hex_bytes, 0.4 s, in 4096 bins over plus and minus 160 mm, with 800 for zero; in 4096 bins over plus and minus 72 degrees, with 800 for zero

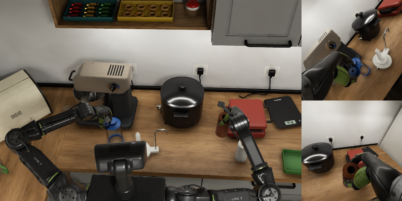R 285 1308 1066, -40 86 32, 62 -1 78, 50, tips 16 14 124, 24 79 125, 6 80 125, -11 43 56, -22 42 51. L -279 1371 1109, 0 100 0, -44 0 -90, 25, tips 15 -26 124, 24 -65 126, 6 -66 125, -10 -43 56, -22 -42 51. Camera 1637, -3 74 67, 100 4 0

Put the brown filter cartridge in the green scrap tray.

442A4C754743805953A2D8008008008008008008008008008008008008008008008047FF7FF7FF7FD800E6F8017D97FD7FE80F7F78018107FF800800800800800800
